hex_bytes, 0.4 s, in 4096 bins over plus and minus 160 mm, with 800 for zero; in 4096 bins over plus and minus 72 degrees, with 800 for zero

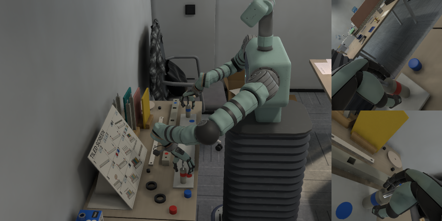R 80 1068 1924, 0 100 0, -85 0 52, 43, tips 13 11 104, 18 67 105, 4 67 105. L 30 1072 1355, 0 100 0, -96 0 28, 43, tips 13 -11 104, 18 -67 106, 4 -67 105. Base. Camera 1146, -2 49 87, 100 4 0

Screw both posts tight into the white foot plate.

8077F37FF8027FE32076A8008008008008008008008008007E97F48007FC7FF32976E800800800800800800800800800800800800
